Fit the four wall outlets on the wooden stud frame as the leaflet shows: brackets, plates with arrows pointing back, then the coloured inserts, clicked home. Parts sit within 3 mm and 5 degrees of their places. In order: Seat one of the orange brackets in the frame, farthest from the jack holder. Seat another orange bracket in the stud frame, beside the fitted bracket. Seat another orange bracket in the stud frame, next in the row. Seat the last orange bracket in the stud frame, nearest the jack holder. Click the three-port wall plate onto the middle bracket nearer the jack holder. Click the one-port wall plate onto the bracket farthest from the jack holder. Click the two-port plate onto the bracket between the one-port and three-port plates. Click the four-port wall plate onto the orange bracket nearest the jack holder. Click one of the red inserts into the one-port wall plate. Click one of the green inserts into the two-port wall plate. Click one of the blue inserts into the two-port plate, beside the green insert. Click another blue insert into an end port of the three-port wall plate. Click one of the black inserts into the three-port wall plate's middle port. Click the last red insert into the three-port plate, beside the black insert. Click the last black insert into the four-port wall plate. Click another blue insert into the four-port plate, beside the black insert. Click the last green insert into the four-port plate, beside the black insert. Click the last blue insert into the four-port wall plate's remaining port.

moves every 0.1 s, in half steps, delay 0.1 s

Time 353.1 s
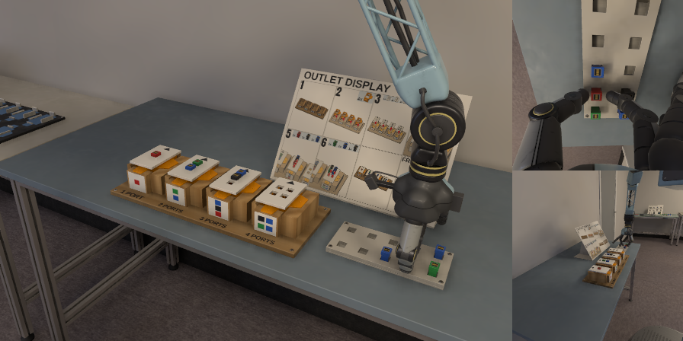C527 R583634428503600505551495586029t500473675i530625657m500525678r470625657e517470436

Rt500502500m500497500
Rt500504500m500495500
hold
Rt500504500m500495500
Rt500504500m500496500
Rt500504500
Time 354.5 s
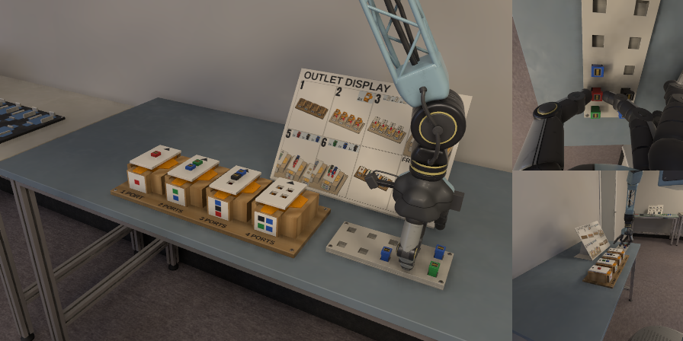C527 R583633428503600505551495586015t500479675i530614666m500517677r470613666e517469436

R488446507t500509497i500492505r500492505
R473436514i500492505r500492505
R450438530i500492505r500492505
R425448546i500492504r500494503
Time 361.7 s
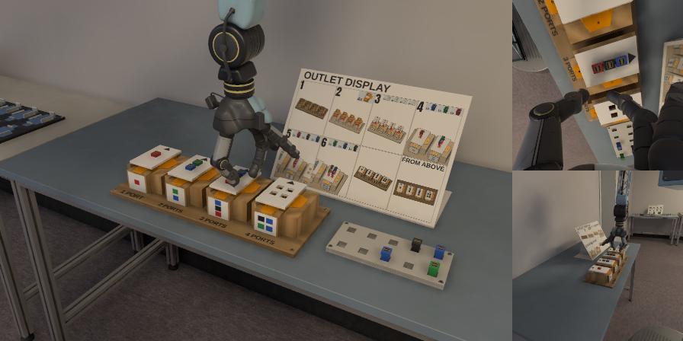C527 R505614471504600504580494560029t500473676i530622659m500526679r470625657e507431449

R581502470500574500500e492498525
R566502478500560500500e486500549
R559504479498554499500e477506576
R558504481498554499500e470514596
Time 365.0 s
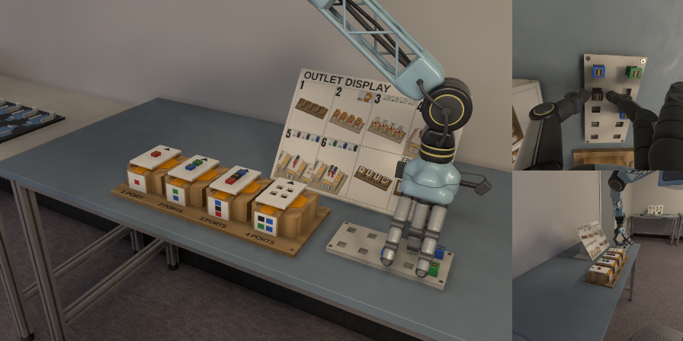C527 R590634441498600496450495414029t500473676i530622659m500525678r470625657e504496471

hold
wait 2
Rt500503500i500502498m500496500
Rt500504500m500495500
Rt500504500m500495500
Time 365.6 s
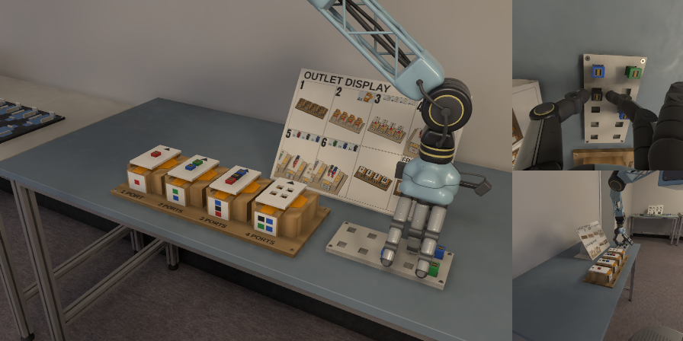C527 R590634441498600496450495414026t500474676i530622660m500524678r470625657e504496471

Rt500504500m500495500
Rt500504500m500496500
Rt500502500m500496499r500499501
Rt500505498i500500499m500491496r500495504
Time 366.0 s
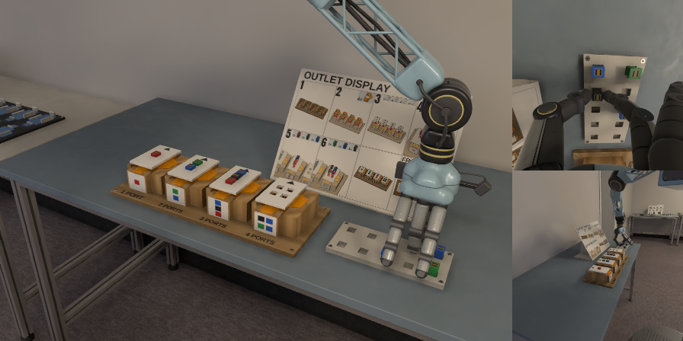C527 R590634441498600496450495414018t500478676i530621660m500519679r470625657e504496471

Rt500508497i500496503m500486494r500493506
R500498500i500493505m500486495r500493506
R500492500t500509497i500494504r500492506
R499482502i500497502r500492506
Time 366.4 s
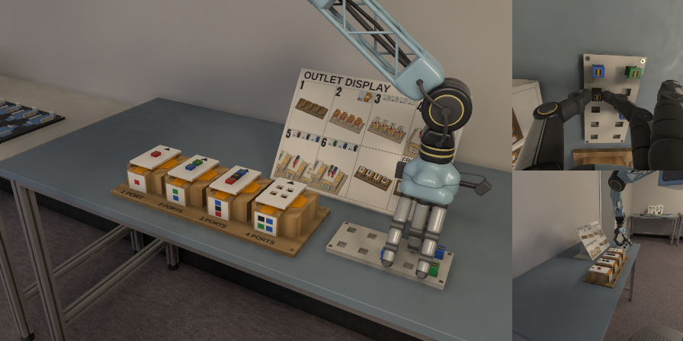C527 R590634440498600496450495414015t500479675i530611668m500517677r470618663e504496471

R499468502i500499500r500492506
R492458503500490500500r500492505
R482452509499476502500r500492505
R467458518499458502500r500493504
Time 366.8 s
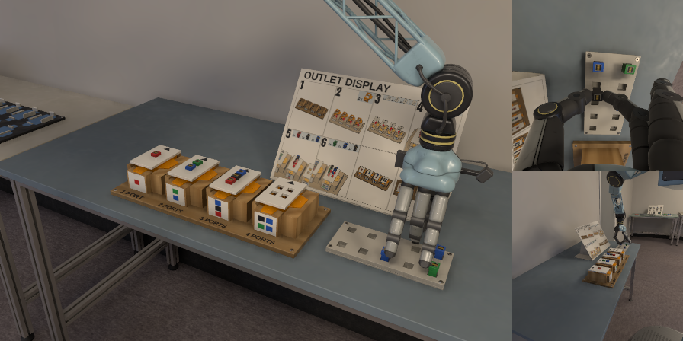C527 R589627441498600496455495411015t500479675i530603673m500517678r470607670e504490474

R456468523500440500500i500505497r500493504e479442548
R446476525500430500500e485430535
R442482528499426502500
R442484528499424502500r500497501
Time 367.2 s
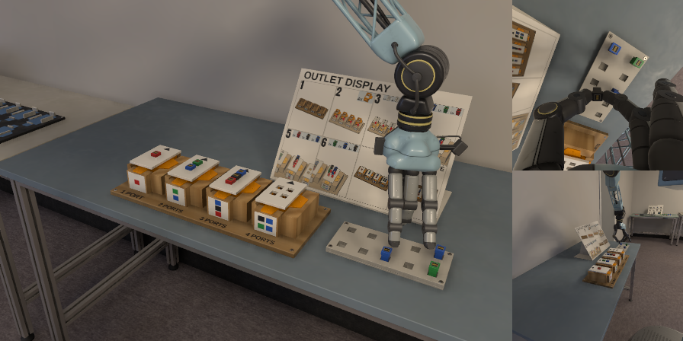C527 R579621446501600496499496400015t500479675i530606671m500517678r470600674e501476482

R439486531499418502500e525378439
R435482533499414502500e535372413
R435476538500404500500r500497501e521386428
R432478541500406500500e504420460
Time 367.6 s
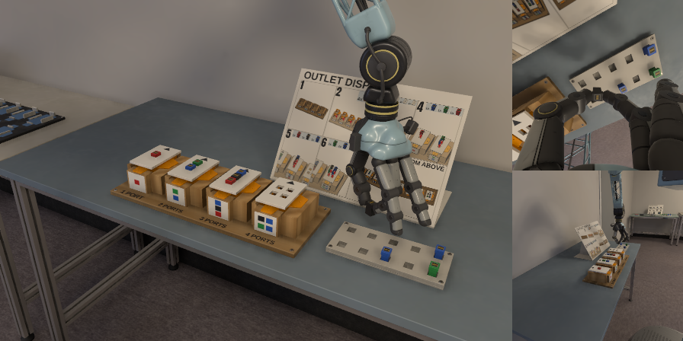C527 R566617453504600496557495418015t500479675i530608671m500517678r470597675e503454475

R430484540499412502500
R435484535500412504500
R436484527500412504500
R434484531501412503500
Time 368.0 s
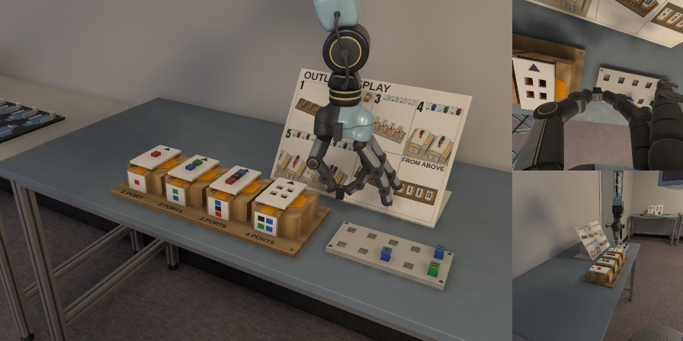C527 R552614461505600498596495472015t500479675i530608671m500517678r470595676e504439467

R433484534501414503500
R435484533501414503500
R434484531499412502500
R436484532499414502500
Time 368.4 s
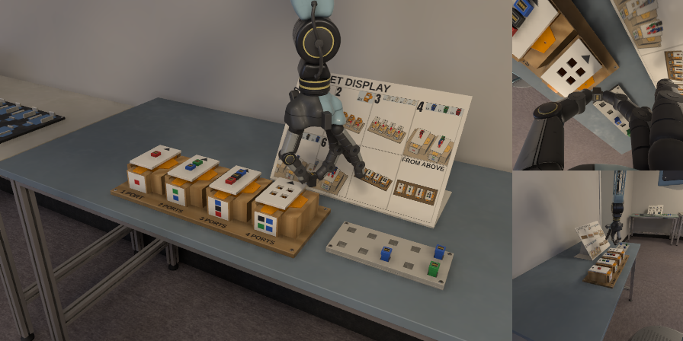C527 R537610468505600502592495538015t500479675i530608671m500517678r470595676e504431460

R439486531501422503500
R450486527501432503500
R464490516500450500500
R477494511500470500500
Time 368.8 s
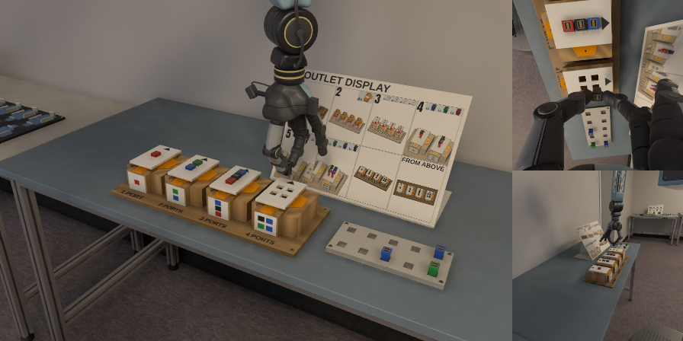C527 R525607474503600504558495582015t500479675i530608671m500517678r470595676e502425460

R488498506499486502500
hold
hold
hold
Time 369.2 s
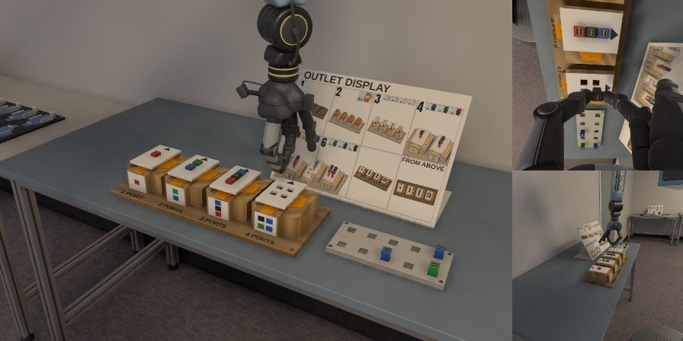C527 R523607475502600504549496587015t500479675i530608671m500517678r470595676e501424461

hold
R500518500502500501500
R499536502
R500540500501500503500
R499532502
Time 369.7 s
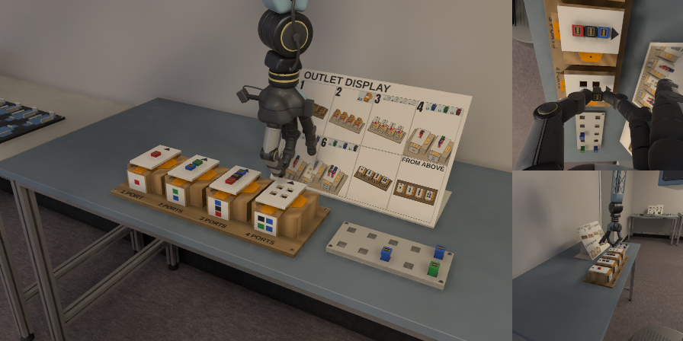C527 R523610475502600504549495587015t500479675i530608671m500517678r470595676e503428460

R500524500
R500518500
R500514500
R498512499
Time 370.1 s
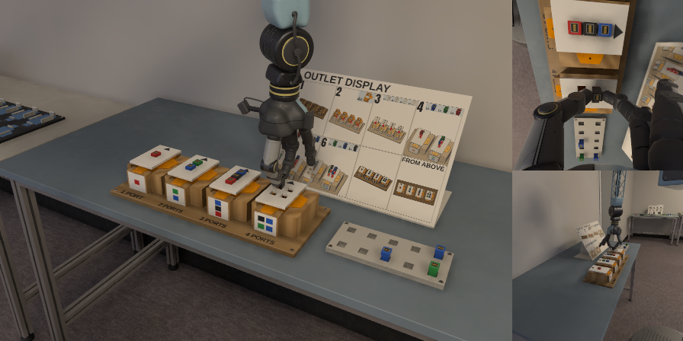C527 R523616475501600504550496587015t500479675i530608671m500517678r470595676e505434460

R500508500
hold
hold
Rt500507498m500490497
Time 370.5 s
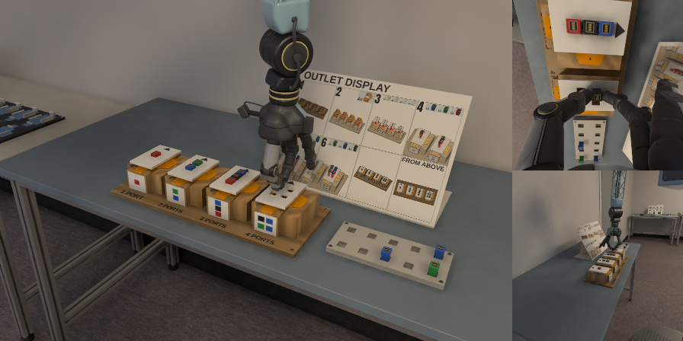C527 R523618475501600505550496587015t500479675i530608671m500517678r470595676e505435460

Rt500502499m500497499
Rt500499500m500500499
Rm500500499
Rt500499500m500501500
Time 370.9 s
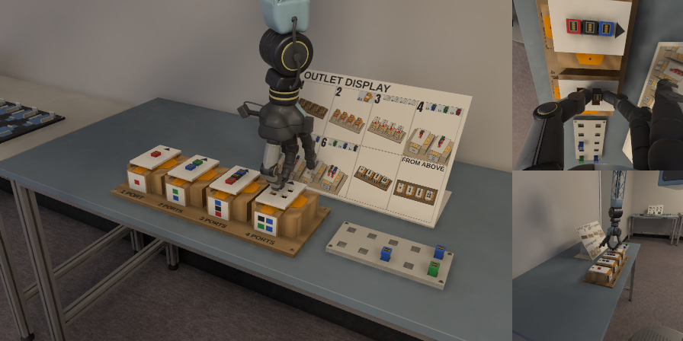C527 R523618475501600505550496587017t500478675i530608671m500519678r470595676e505435460

Rt500499500
Rt500497500m500502500
hold
Ri500502499m500502500r500504498
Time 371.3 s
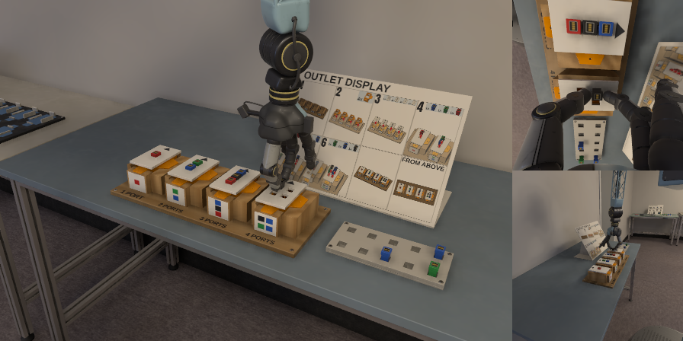C527 R523618475501600505550496587021t500476676i530608671m500520678r470595676e505435460

Ri500508494m500502500r500515492
Ri500507495m500502500r500520488
Ri500513490r500519488
Rr500515489
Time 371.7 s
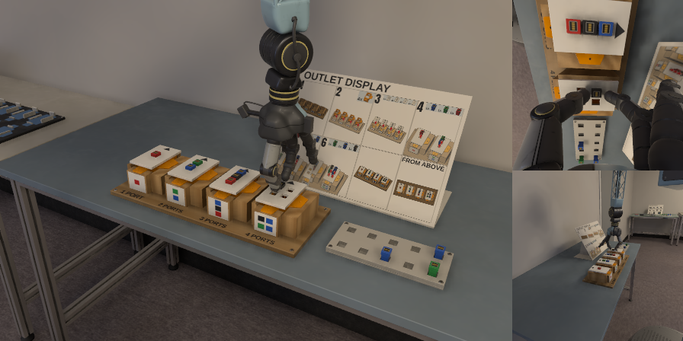C527 R523618475501600505550496587024t500475676i530612667m500522678r470611667e505435460

Ri500505496r500510493
Ri500505495r500506495
R500498500t500498500i500504496m500502500
R496490498
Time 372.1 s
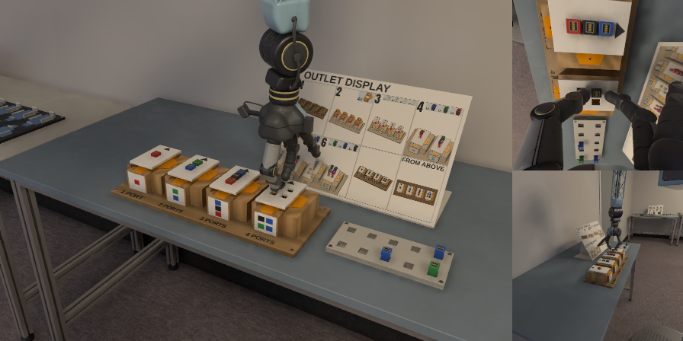C527 R523618475501600505550496587025t500475676i530621660m500523678r470624658e505435460

R495482493501500498500
R487486481i500501499
R482498469499502497500
R489510477
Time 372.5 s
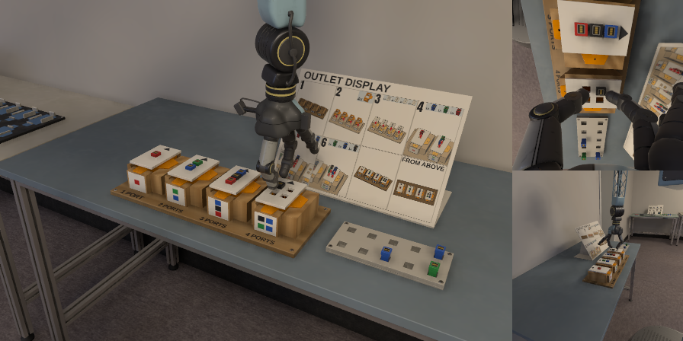C527 R521615472502600505550495587028t500473676i530624657m500525678r470624657e505432459

R495518493
R498520499
R498518499
R497518496m500502502
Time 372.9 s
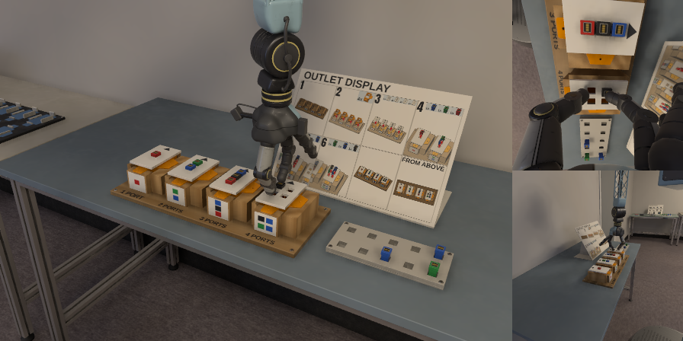C527 R521617471503600505550494586028t500473676i530624657m500524676r470624657e506434458

Rm500502503
R497514496
Rm500503504
hold
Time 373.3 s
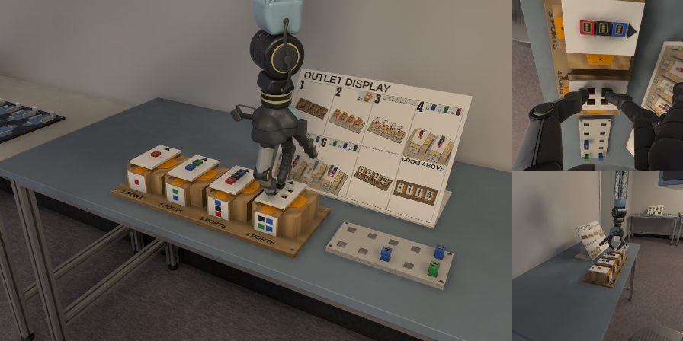C527 R521618471504600506550493586027t500473676i530624657m500523676r470624657e506434457

R497508496m500504504
R500500496m500504504
R509490491m500504504
R524480483m500504503
R543480470m500501500
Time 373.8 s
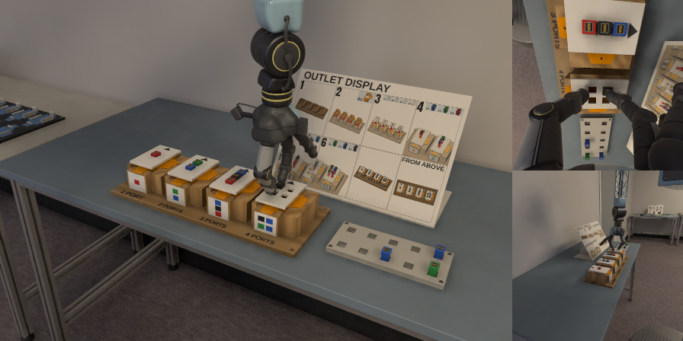C527 R521616470503600505550494586030t500473676i530624657m500527680r470624657e506433457

R565488456m500498498
R583504442m500497497
R593516436
R595524435
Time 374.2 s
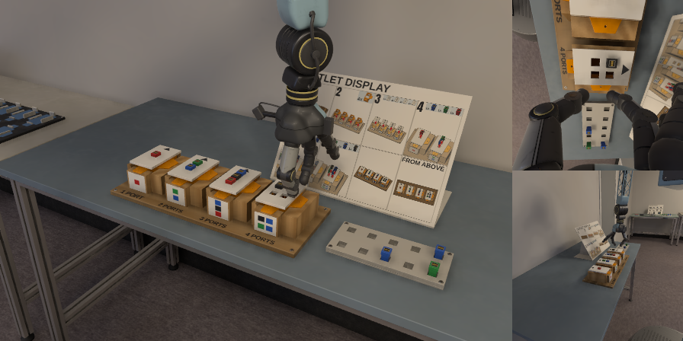C527 R534614461503600504550495586030t500473676i530624657m500526679r470624657e508433447

R596526433
R596526433
R594526434e518552440
R584530440e515556445
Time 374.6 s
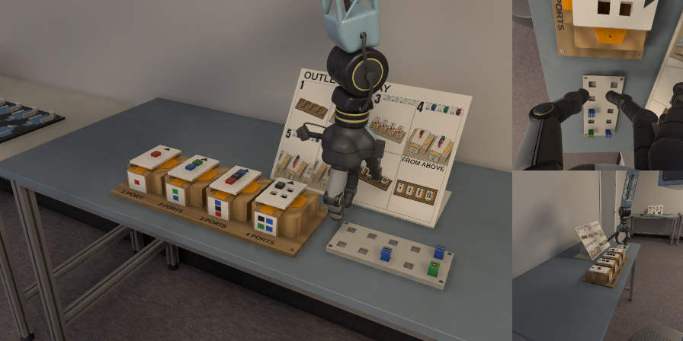C527 R555620446502600504550495586029t500473676i530624657m500525678r470624657e514443431

R573532449e513558455
R554538461e510558469
R535542477e507554481
R516540490e503542493
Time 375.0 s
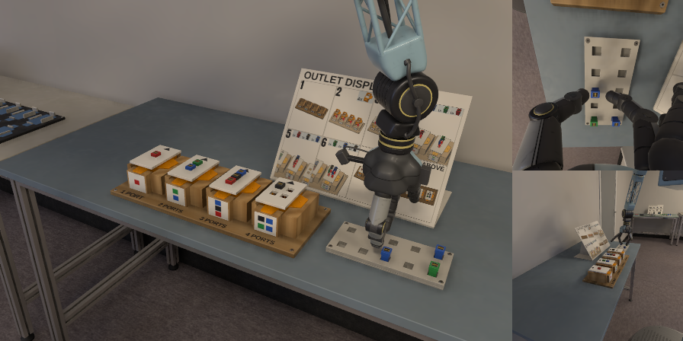C527 R571627435502600504550495586029t500473676i530624657m500525678r470624657e517455421

R504532497e504532502
R499520502e501516503
R499512502501500498500e501510503
hold
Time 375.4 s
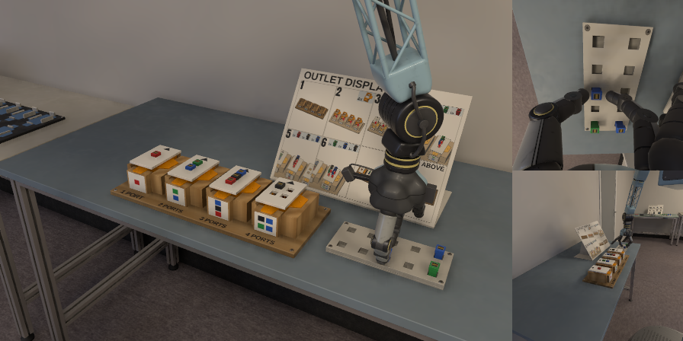C527 R573634434502600504550495586029t500473676i530624657m500525678r470624657e518463420

hold
hold
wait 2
Rt500503500m500497500
Rt500505500m500496500
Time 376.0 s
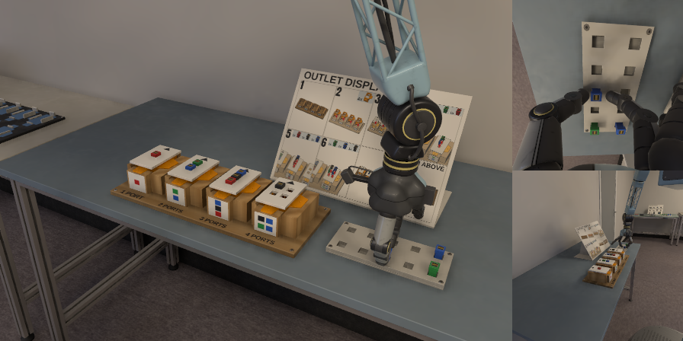C527 R573634434503600505550495586029t500473676i530624657m500525678r470624657e518463420

Rm500496500
Rt500504500m500496500
Rt500504500m500496500
Rt500502499i500500501m500497499
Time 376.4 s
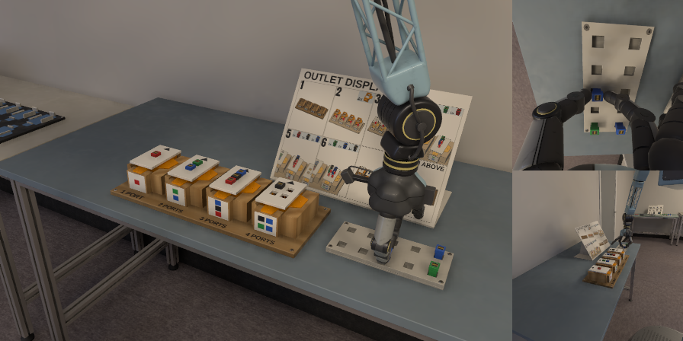C527 R573634434503600505550495586019t500478676i530624657m500520678r470624657e518463420

Rt500505498i500496504m500493497r500495504
R500500500t500508497i500493506m500487495r500493506
R500498500t500508497i500493506r500492506
R500492500t500509497i500492506m500488496r500492506
R500480500i500492506r500492506
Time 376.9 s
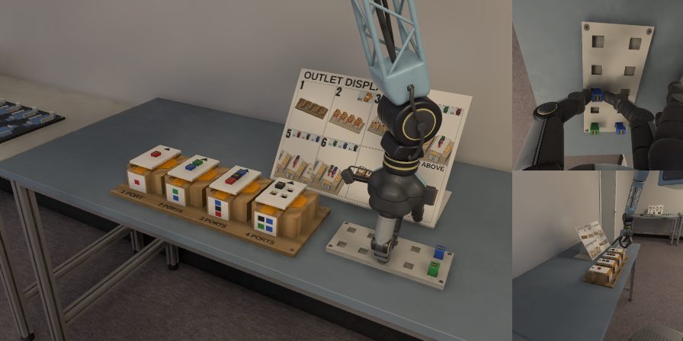C527 R573634434503600505550495586015t500479675i530619662m500518677r470618662e518463420

R500462500i500492506r500492505
R492444507i500492505r500492505
R476434517i500492505r500492505
R458436537i500493504r500492505
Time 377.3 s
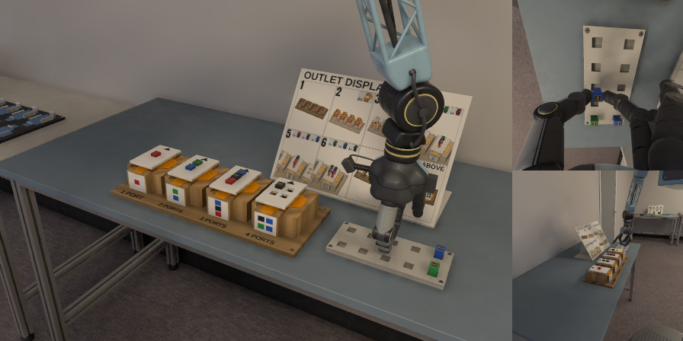C527 R573627434503600505550494586015t500480675i530609669m500518677r470608669e517456421

R436446556i500493504r500492504
R417456571r500493504
R407464578i500496502r500494503
R405468583
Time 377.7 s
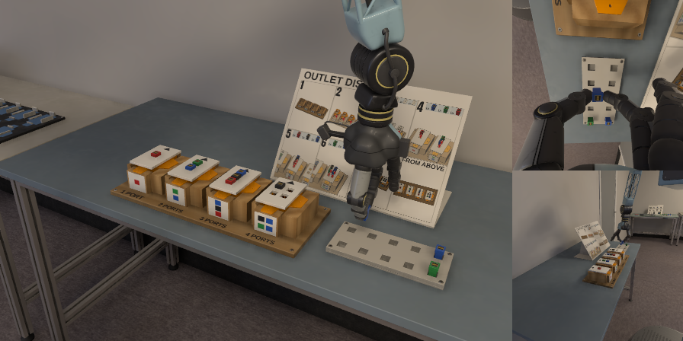C527 R560615445503600505550494586015t500480675i530601674m500518677r470599675e513439429

R405470583
R407474578i500498501
R415480570
R433488557
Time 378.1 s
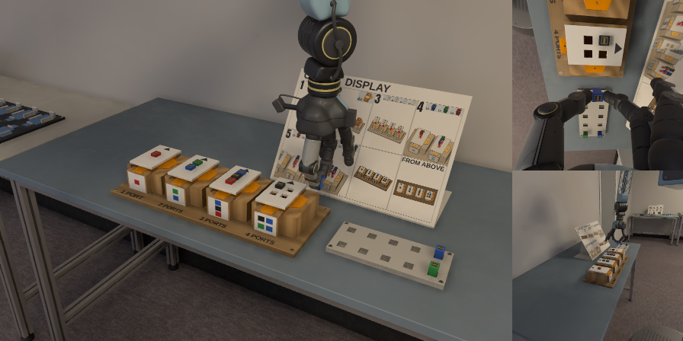C527 R539608463503600505550494586015t500480675i530599675m500518677r470595676e507428446

R455496538
R474500521
hold
R499500502
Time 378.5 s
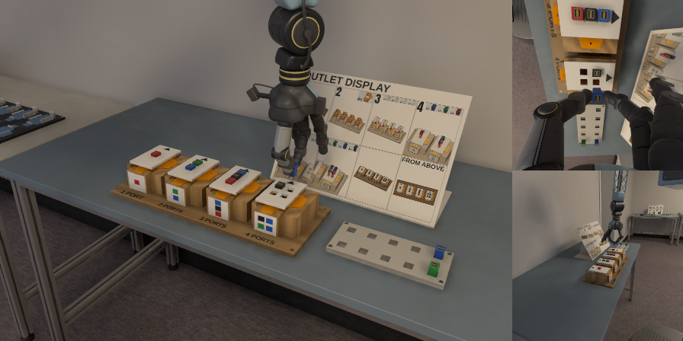C527 R528607472503600505550494586015t500480675i530597676m500518677r470595676e503425456

hold
hold
hold
R500518500
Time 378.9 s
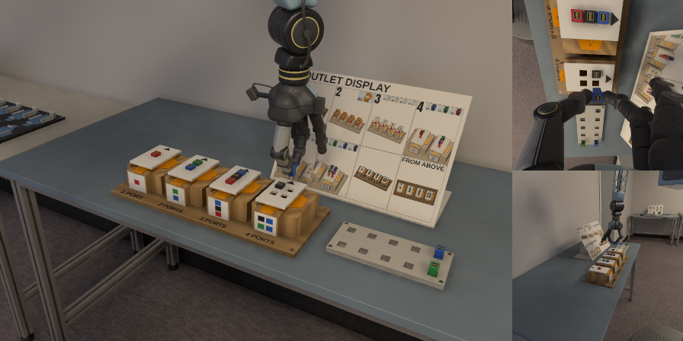C527 R528607472503600505550495586015t500480675i530597676m500518677r470595676e503425456

R500536500502500501500
R499542502
R500532500501500498500
R498522499
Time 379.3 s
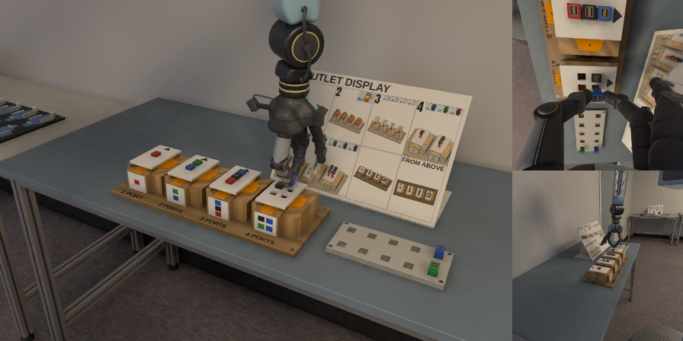C527 R528614472502600505550494586015t500480675i530597676m500518677r470595676e506431455

R500516500
R500514500
R500512500
hold
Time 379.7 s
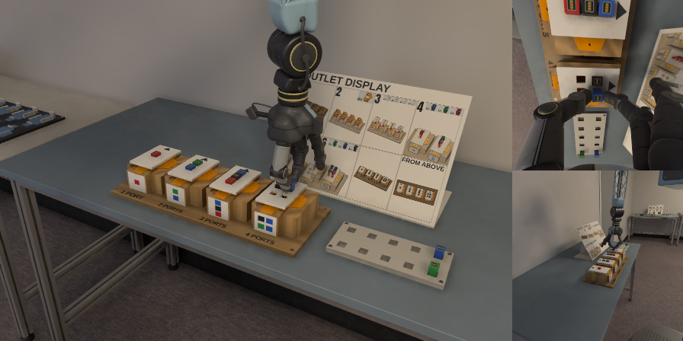C527 R528618472503600505550494586015t500480675i530597676m500518677r470595676e507435456

hold
R500500500
hold
Rt500506498i500499500m500491497
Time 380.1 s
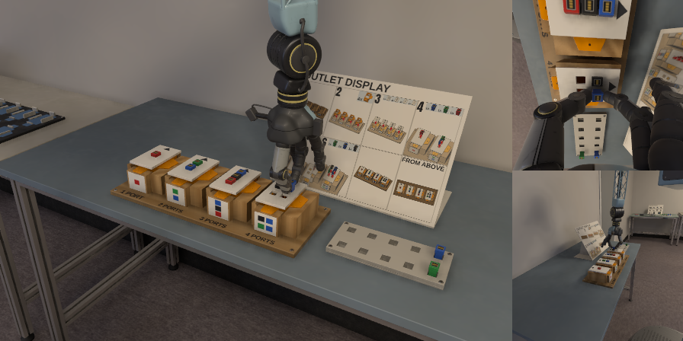C527 R528618472503600505550494586015t500480675i530597676m500518677r470595676e507436456

Rt500502499m500497499
Rt500499500i500501500m500501500
Ri500501500
Rt500499500
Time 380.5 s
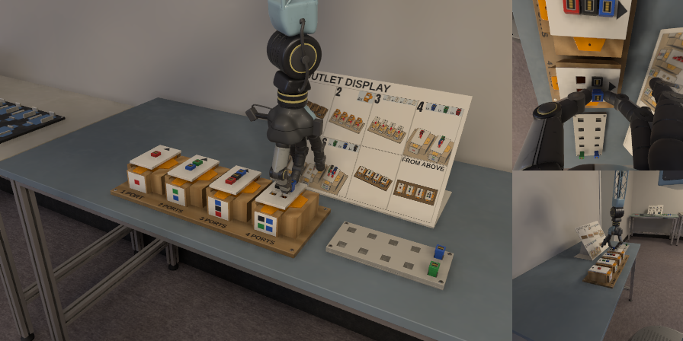C527 R528618472503600505550494586018t500479675i530598675m500520678r470595676e507436456

Rt500499500m500501500
Rt500498500
hold
Ri500502499r500502499
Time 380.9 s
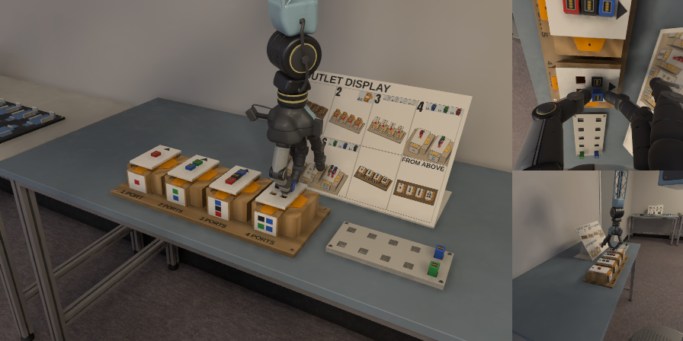C527 R528618472503600506550494586020t500477675i530598676m500521678r470595676e507436456

Rt500499500i500512493m500501500r500513493
Ri500516491m500502500r500517491
Rt500499500i500516490r500516490
Ri500512491r500515489
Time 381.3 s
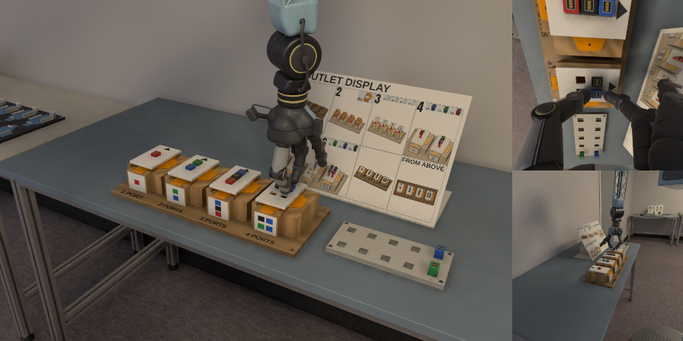C527 R528618472503600506550494586023t500476675i530611668m500522678r470609669e507436456

R500498500t500497500i500508493m500503500r500512490
R499490497i500508493r500509492
R495482493i500510491r500505496
R490486480i500509492r500503498
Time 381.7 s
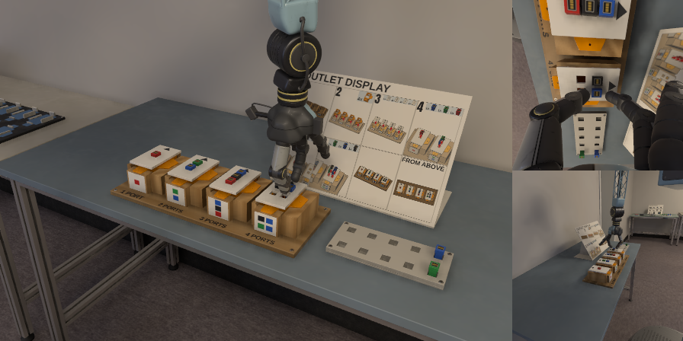C527 R528617472503600506550494586028t500474675i530619662m500524678r470622658e507435456

R483498470497500501500i500505496
R489510477i500504496
R495518493i500502498
R498520499
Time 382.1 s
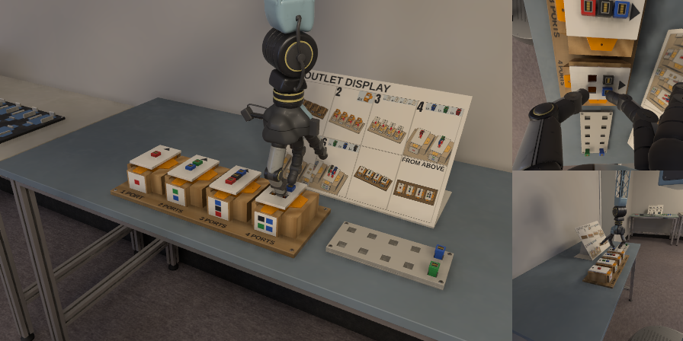C527 R526617467503600505550495586029t500473675i530624657m500525678r470625657e507433454

R498518499m500501501
R497518496m500501502
Rm500502503
R497514496m500502504
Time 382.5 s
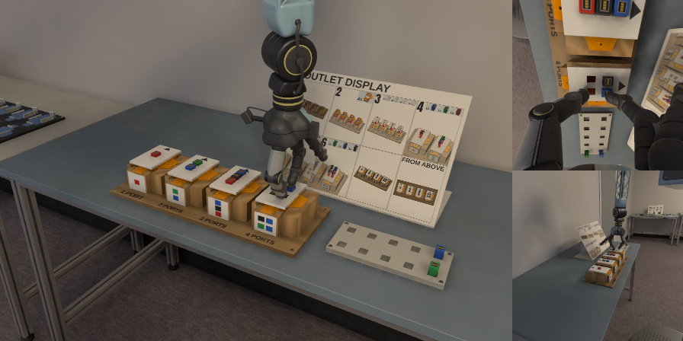C527 R526618468504600506550493586028t500473675i530625656m500524675r470625657e508435453

hold
Rm500503504
R497508496m500503505
R500500496
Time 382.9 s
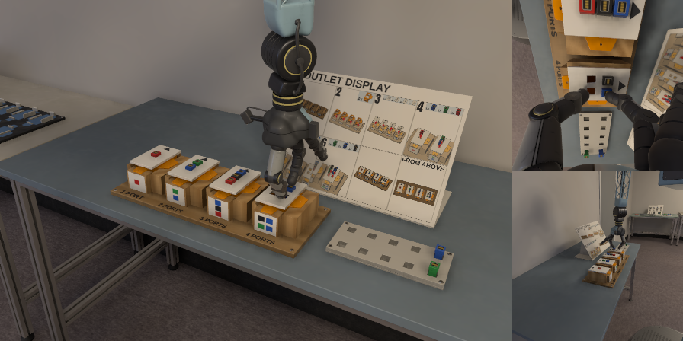C527 R526618467504600506550493586027t500473675i530625656m500524676r470625657e508435453

R511490492m500503504
R526482483m500503502
R549482468m500501499
R569488453m500499498
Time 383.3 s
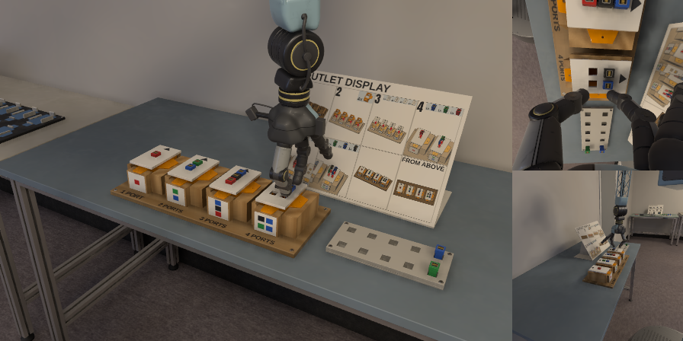C527 R530615465503600505550494586031t500473675i530625656m500527681r470625657e507433451

R586502441m500498498
R597514436
R601520433
R602520431
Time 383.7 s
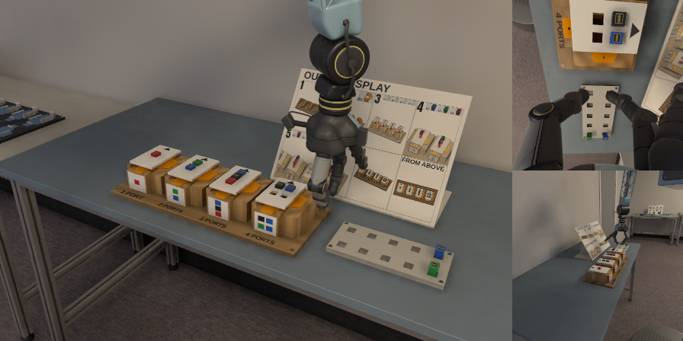C527 R549616452502600504550495586029t500473675i530625656m500525679r470625657e511436438

R599520432
R599518432e515554441
R601518433501500498500e512558446
R598520434
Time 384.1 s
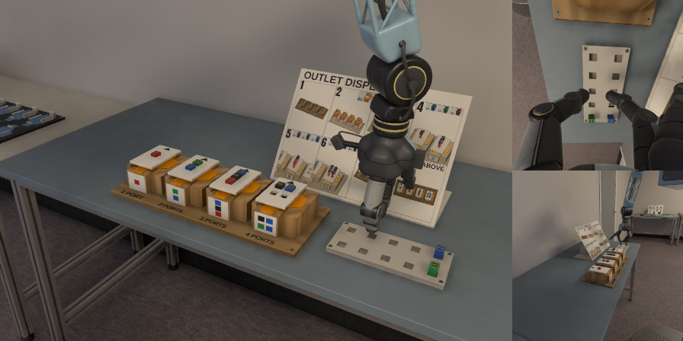C527 R570620437502600504550495586029t500473675i530625656m500525679r470625657e515447424

R592524437
R580528445
R558534461
R538540476
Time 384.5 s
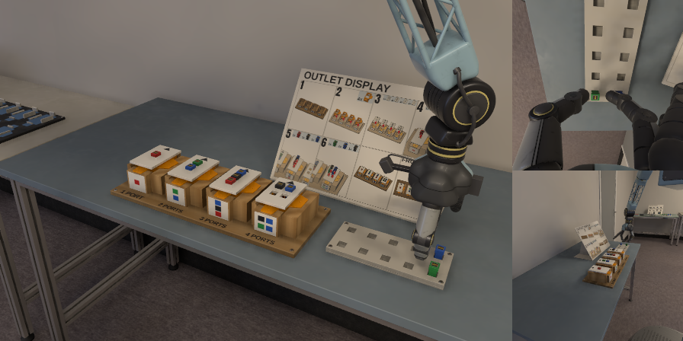C527 R589625424502600505550495586029t500473675i530625656m500525679r470625657e517463414

R519540489
R505534498
R499522502
R499512502
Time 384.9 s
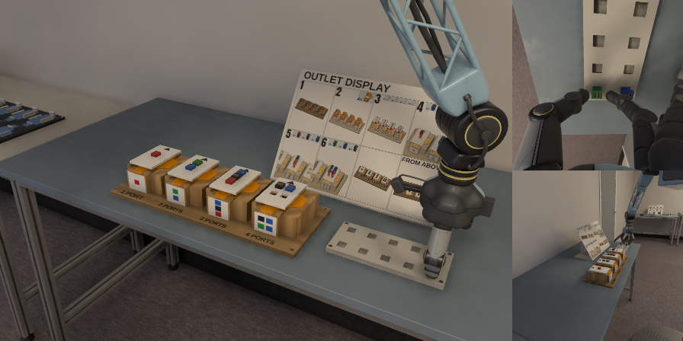C527 R593633422502600505550495586029t500473675i530625656m500525679r470625657e518475412

hold
hold
hold
hold
hold
